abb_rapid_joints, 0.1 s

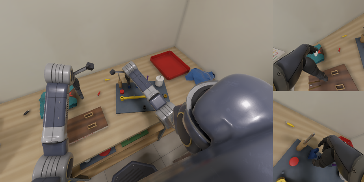R joints 30 33 -33 67 -3 -64 34, 608 -335 83, -1 0 -100, 86 -51 -1, 36, tips 15 12 125, 15 82 126, 6 44 75, -10 40 66, -21 39 60. L joints -19 45 -16 81 -9 -93 31, 571 -16 253, 0 0 -100, -100 0 0, 96, tips 15 12 123, 21 -106 124, 4 -106 125, -13 -107 122, -28 -104 102. Torso joints 686. Base. Camera 95 -44 738, 49 -34 -80, -57 -82 0
T_ROB_R: MoveAbsJ [30.1,33.0,-32.8,66.9,-2.7,-63.8,33.9], vmax, fine, tool0;
T_ROB_R: g_MoveTo 36.1;
T_ROB_R: Set_thumb [15.0,11.6,124.7];
T_ROB_R: Set_index [15.4,81.8,125.5];
T_ROB_R: Set_middle [6.0,43.5,74.8];
T_ROB_R: Set_ring [-10.0,39.9,65.8];
T_ROB_R: Set_little [-21.4,39.0,60.0];
T_ROB_L: MoveAbsJ [-19.2,44.8,-15.7,80.6,-8.6,-92.6,30.8], vmax, fine, tool0;
T_ROB_L: g_MoveTo 96.0;
T_ROB_L: Set_thumb [15.0,12.0,123.1];
T_ROB_L: Set_index [21.1,-105.7,124.2];
T_ROB_L: Set_middle [4.0,-106.2,125.3];
T_ROB_L: Set_ring [-12.6,-106.9,121.5];
T_ROB_L: Set_little [-28.2,-104.4,102.2];
Set_torso [685.9];
Set_base [0.0,0.0,0.0];

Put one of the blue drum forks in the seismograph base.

T_ROB_R: MoveAbsJ [29.9,32.3,-32.8,65.3,-3.4,-61.6,34.6], vmax, fine, tool0;
T_ROB_R: g_MoveTo 36.4;
T_ROB_R: Set_thumb [15.1,11.4,124.7];
T_ROB_R: Set_index [15.4,82.0,125.5];
T_ROB_R: Set_middle [6.0,43.5,74.9];
T_ROB_R: Set_ring [-10.1,40.2,66.4];
T_ROB_R: Set_little [-20.7,38.6,59.8];
Set_base [0.1,-0.1,0.0];
